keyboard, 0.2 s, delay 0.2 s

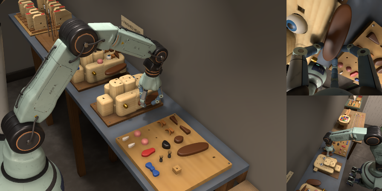R 31 882 1152, -12 99 2, 54 8 -84, 45, tips 0 -38 147, 22 15 144, -22 15 144. Base. Camera 957, 1 59 80, 100 -2 0

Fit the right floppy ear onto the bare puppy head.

> f1 w1 x15
